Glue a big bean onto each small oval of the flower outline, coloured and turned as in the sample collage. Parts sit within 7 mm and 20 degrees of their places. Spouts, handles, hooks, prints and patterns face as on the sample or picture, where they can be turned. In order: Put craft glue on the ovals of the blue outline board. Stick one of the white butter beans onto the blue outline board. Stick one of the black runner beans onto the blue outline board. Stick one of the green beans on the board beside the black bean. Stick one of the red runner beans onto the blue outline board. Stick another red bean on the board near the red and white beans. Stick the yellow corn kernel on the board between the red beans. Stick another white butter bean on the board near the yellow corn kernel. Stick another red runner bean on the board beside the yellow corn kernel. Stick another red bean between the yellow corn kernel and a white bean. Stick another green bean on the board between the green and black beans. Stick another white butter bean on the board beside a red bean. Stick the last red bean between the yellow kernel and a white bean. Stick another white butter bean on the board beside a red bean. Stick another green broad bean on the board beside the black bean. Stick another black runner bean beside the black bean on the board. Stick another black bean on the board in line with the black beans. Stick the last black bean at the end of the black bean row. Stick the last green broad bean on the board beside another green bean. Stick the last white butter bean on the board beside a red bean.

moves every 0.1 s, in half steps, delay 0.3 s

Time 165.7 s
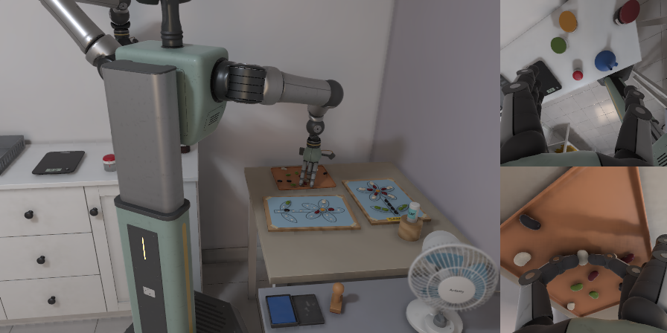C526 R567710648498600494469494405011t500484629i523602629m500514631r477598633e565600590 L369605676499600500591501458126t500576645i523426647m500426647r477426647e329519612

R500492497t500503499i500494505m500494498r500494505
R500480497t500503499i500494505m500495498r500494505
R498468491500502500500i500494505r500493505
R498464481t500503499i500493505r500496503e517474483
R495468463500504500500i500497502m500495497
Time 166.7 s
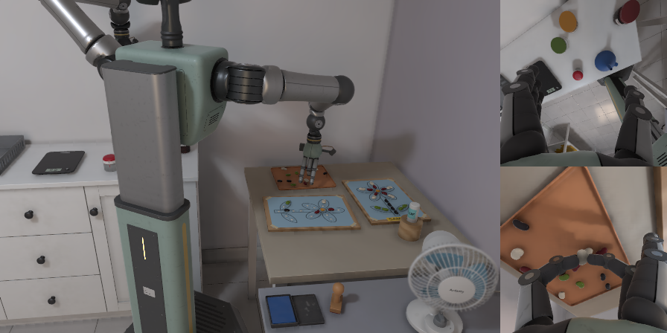C526 R565702639498600494465493407010t500485628i523591638m500512631r477590639e572594581 L369605676499600500591501458126t500576645i523426647m500426647r477426647e329519612

R482504399498512501500
R483504400498512501500i500496502r500497501
R484504402498510501500i500496502r500493504e511492429
R483506403498510501500e507492432
R484506415498510501500e505492437
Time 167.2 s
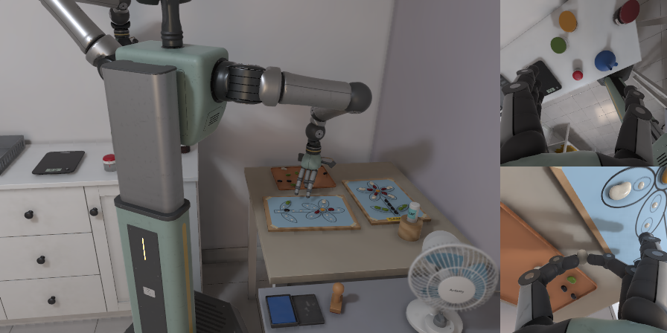C526 R560703614497600493455492411010t500485628i523586641m500512631r477589639e580594559 L369605676499600500591501458126t500576645i523426647m500426647r477426647e329519612

R489504429498508501500
R492500452498506501500
R493500469
R497500487
R499500496
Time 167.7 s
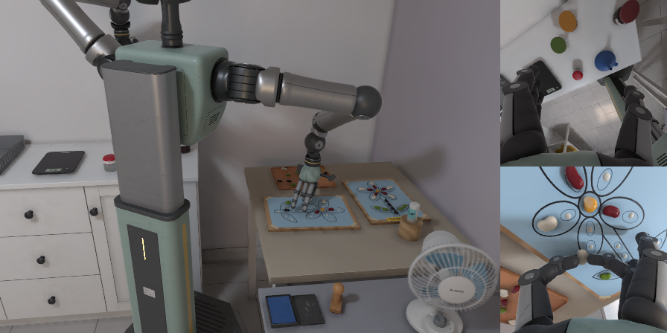C526 R555704589495600492447491416010t500485628i523582643m500512631r477583643e581592539 L369605676499600500591501458126t500576645i523426647m500426647r477426647e329519613

hold
hold
R499510498
R499520496
R499520496
R499512498t500502499m500496498
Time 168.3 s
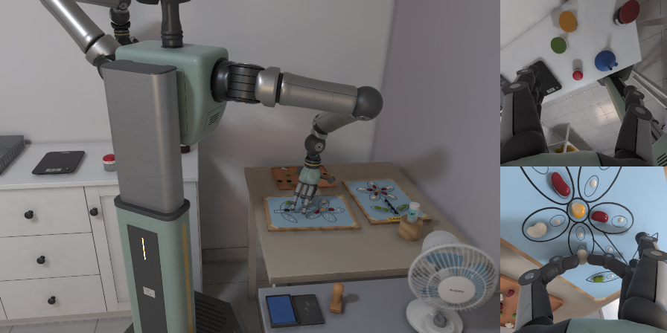C526 R554705586494600492446490416010t500485628i523582643m500512631r477583643e581591536 L369605676499600500591501458126t500576645i523426647m500426647r477426647e329519613

Rt500501500m500499500
R500502500t500499500m500501500
hold
R499502498t500498500m500501500
Rt500498500m500502500
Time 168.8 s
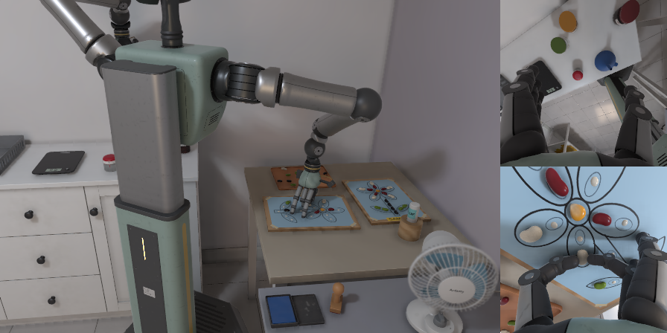C526 R554708586494599491446490416010t500485628i523583643m500513631r477583643e581593538 L369605676499600500591501458126t500576645i523426647m500426647r477426647e329519613

Rt500497500m500503500
R500500497502502499500t500498500
Rt500501500m500499500
R499492498
R498484501
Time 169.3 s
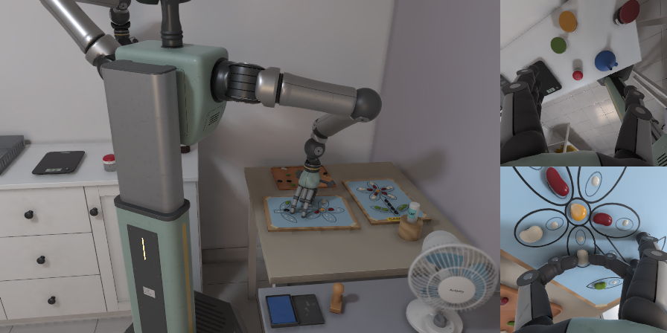C526 R554709586494599491446489416014t500482628i523583642m500515631r477583642e581593538 L369605676499600500591501458126t500576645i523426647m500426647r477426647e329519613

R499474511502502499500i500503498m500501500r500503499
R501470523500504500500i500511493m500501500r500511493
R500474544500508500500i500513492r500513491
R499484565500512500500i500512492r500512492
R499494581500516500500i500509494r500510492
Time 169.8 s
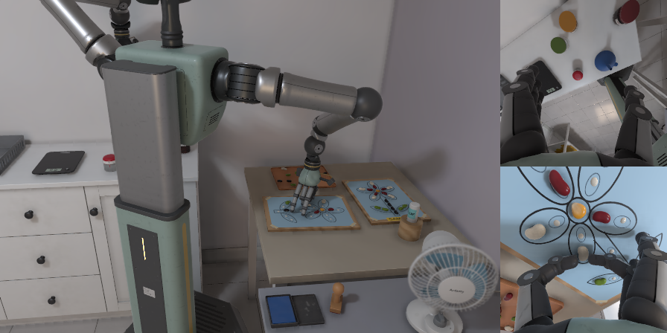C526 R554706586494599492445490417013t500483628i523582643m500514631r477583643e581592537 L369605676499600500591501458126t500576645i523426647m500426647r477426647e329519613

R499500591500518500500i500508494r500507494
R498502592500518500500e487506585
R498502592500518500500r500502498
R499502594502520499500i500501499r500502498
R499504594502520499500r500505496
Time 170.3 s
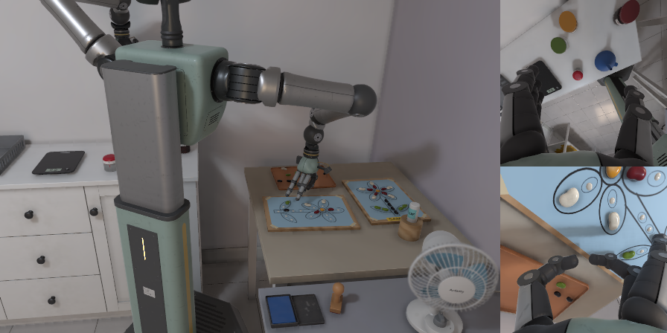C526 R555702606493599492435490424014t500483628i523600632m500515631r477599633e581594552 L369605676499600500591501458126t500576645i523426647m500426647r477426647e329519613

R499504591500518500500
R500504588500516500500
R499504578500516500500
R498504564502514499500r500502498
R499502542502508499500
